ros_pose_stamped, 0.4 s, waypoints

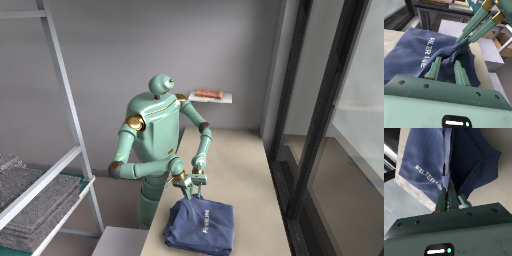R 522 -324 990, 38 3 -92, -91 15 -38, 4. L 528 -267 958, 39 -82 -41, -92 -39 -9, 33. Base. Camera 1027 -1061 1877, -48 74 -47, 84 55 1
right_pose: {position: {x: 0.5224, y: -0.3240, z: 0.9897}, orientation: {x: -0.641, y: 0.741, z: -0.117, w: 0.158}}
right_gripper: {position: 0.0042}
left_pose: {position: {x: 0.5284, y: -0.2666, z: 0.9580}, orientation: {x: 0.688, y: -0.481, z: 0.473, w: 0.268}}
left_gripper: {position: 0.0326}
base: {forward: 0.0000, left: 0.0000, turn_left: 0.000}

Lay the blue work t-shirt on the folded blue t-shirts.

right_pose: {position: {x: 0.5221, y: -0.3240, z: 0.9892}, orientation: {x: -0.642, y: 0.740, z: -0.119, w: 0.160}}
right_gripper: {position: 0.0004}
left_pose: {position: {x: 0.5285, y: -0.2666, z: 0.9573}, orientation: {x: 0.687, y: -0.482, z: 0.475, w: 0.266}}
left_gripper: {position: 0.0176}
base: {forward: 0.0001, left: -0.0001, turn_left: -0.001}
